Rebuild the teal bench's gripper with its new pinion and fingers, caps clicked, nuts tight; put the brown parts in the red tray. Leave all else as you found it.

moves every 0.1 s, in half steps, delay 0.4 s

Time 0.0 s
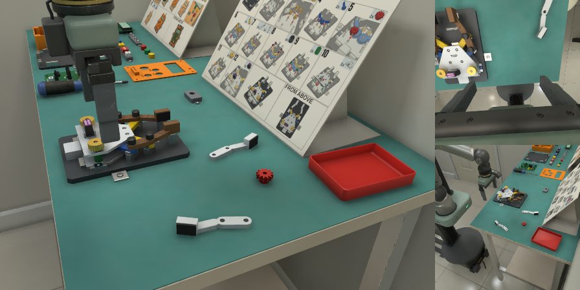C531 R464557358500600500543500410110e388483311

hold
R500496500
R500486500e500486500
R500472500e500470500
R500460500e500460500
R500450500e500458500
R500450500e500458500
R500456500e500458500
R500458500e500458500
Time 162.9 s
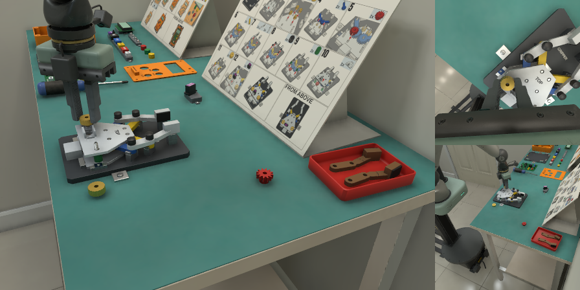C531 R444579399500600500599500488023e405463341

R500500500500392500500
R500500500500392500500
R500500500500392500500
R500500500500392500500
R500500500500392500500
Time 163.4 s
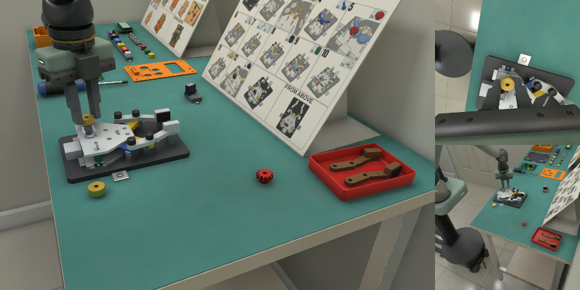C531 R444579399500600500561500579023e411464337

R500500500500392500500
R500500500500392500500
R500500500500400500500
R500498500500438500500
R500496500500478500500
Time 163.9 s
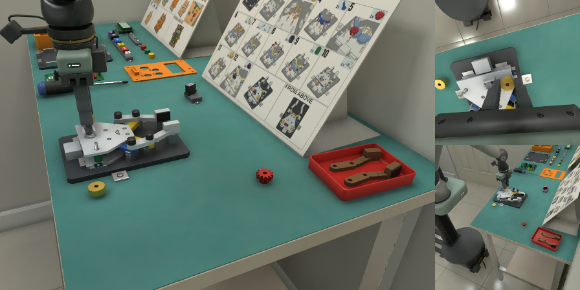C531 R444579399500600500463500593023e418465332

hold
hold
hold
R500494500
R500490500500502500500
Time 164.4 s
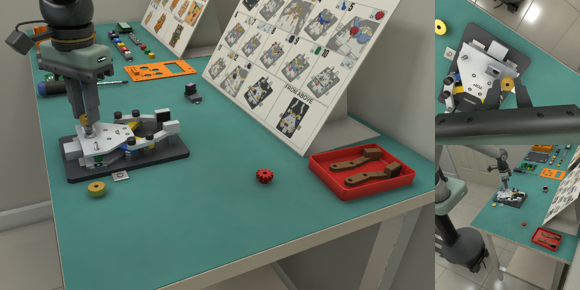C531 R444579399501600500412501547023e424467328

R498482501500510500500
R497476504500522500500
R496480506500546500500
R494490510500568500500
R491498513500582500500e472492524
R491500513500588500500
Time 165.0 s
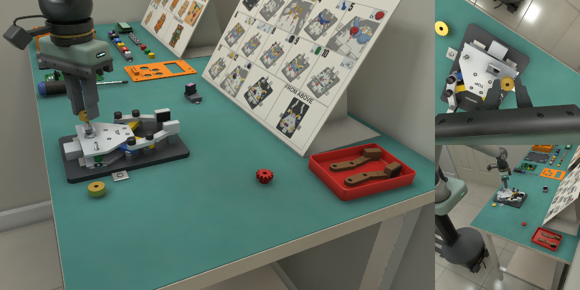C531 R444577399501600500413501549023e422466327

R491500513500590500500
R492500511500592500500
R491500513500592500500
R491500513500592500500
R491502513500592500500
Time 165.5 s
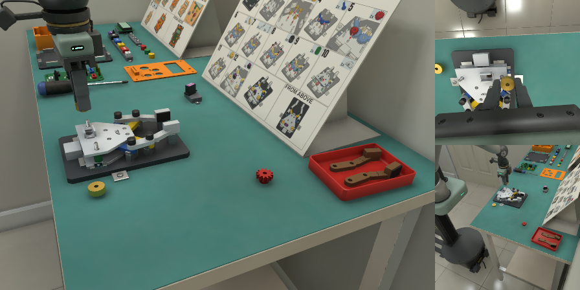C531 R442574402500600500461500592023e416464332

R491502513500592500500
R491500513500592500500
R491500513500592500500
R491500513500590500500
R491502513500592500500
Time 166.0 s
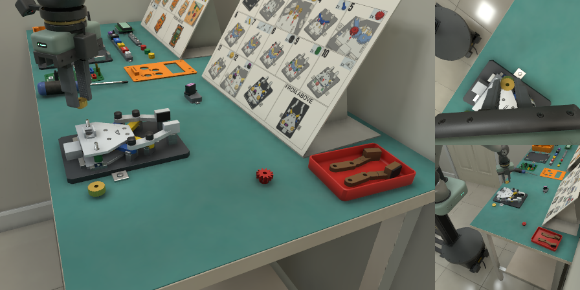C531 R440574405500600500546500589023e410463337

R491508513500592500500
R491516513500592500500
R491524513500588500500
R492532511500582500500
R494538510500564500500
